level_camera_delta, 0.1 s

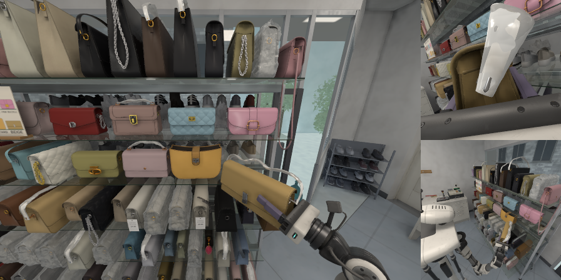R 180 291 367, -60 -23 76, 78 -1 62, 65. Base. Head 0 17. Camera 1498, 0 30 96, 100 0 0

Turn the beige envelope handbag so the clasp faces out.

R500499500501500501490 B500497500
